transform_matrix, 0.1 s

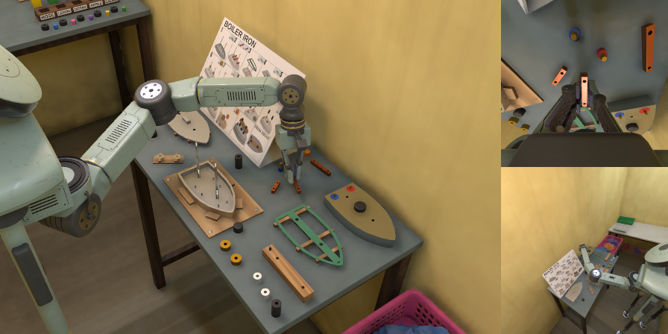R 801 -110 45, -7 -19 -98, 94 -34 0, 9. Base. Camera 110 -929 1023, 41 62 -67, 83 -55 0
matrix: 0.332 0.941 -0.067 0.801 0.921 -0.338 -0.194 -0.110 -0.205 0.002 -0.979 0.045; gripper: 0.009
base: 0.000 0.000 0.000

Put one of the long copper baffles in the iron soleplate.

matrix: 0.661 0.738 -0.139 0.779 0.722 -0.675 -0.153 -0.085 -0.207 0.001 -0.978 0.057; gripper: 0.007
